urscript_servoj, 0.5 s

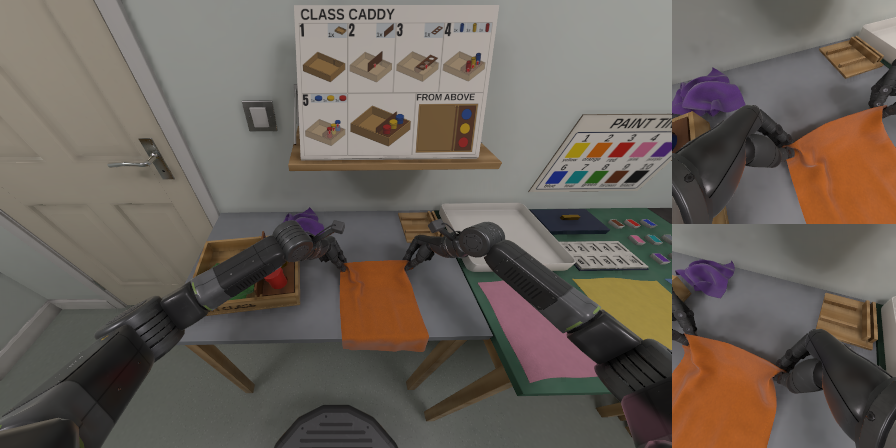R joints 38 48 -42 93 68 -58 36, 505 -210 47, -21 49 -85, 98 5 -21, 0, tips 14 39 125, 24 47 125, 7 49 126, -10 43 56, -22 42 50. L joints 49 23 -61 93 43 -63 68, 501 -19 48, -20 -50 -85, -98 4 21, 0, tips 16 -39 126, 25 -49 125, 7 -49 127, -10 -43 56, -22 -42 51. Torso joints 297. Base. Head 0 42. Camera 95 -1 611, 72 0 -70, 0 -100 0
servoj([0.6689, 0.8333, -0.7361, 1.6190, 1.1929, -1.0177, 0.6322]) # right
rq_move(255) # right
set_thumb([0.014, 0.039, 0.125]) # right
set_index([0.024, 0.047, 0.125]) # right
set_middle([0.007, 0.049, 0.126]) # right
set_ring([-0.010, 0.043, 0.056]) # right
set_little([-0.022, 0.042, 0.050]) # right
servoj([0.8589, 0.4024, -1.0569, 1.6150, 0.7541, -1.0967, 1.1907]) # left
rq_move(255) # left
set_thumb([0.016, -0.039, 0.126]) # left
set_index([0.025, -0.049, 0.125]) # left
set_middle([0.007, -0.049, 0.127]) # left
set_ring([-0.010, -0.043, 0.056]) # left
set_little([-0.022, -0.042, 0.051]) # left
set_torso([0.297])
set_base([0.000, 0.000, 0.0000])
set_head([-0.0010, 0.7323])

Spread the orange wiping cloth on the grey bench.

servoj([0.7036, 0.7974, -0.7472, 1.5544, 1.1943, -1.0350, 0.6047]) # right
set_thumb([0.016, 0.053, 0.121]) # right
set_index([0.022, 0.043, 0.123]) # right
set_middle([0.006, 0.044, 0.123]) # right
set_ring([-0.011, 0.043, 0.056]) # right
set_little([-0.021, 0.042, 0.050]) # right
servoj([0.8774, 0.3809, -1.0529, 1.5473, 0.7845, -1.0823, 1.1503]) # left
set_thumb([0.016, -0.053, 0.121]) # left
set_index([0.022, -0.043, 0.123]) # left
set_middle([0.006, -0.042, 0.123]) # left
set_little([-0.021, -0.041, 0.052]) # left
set_base([0.000, 0.000, 0.0002])
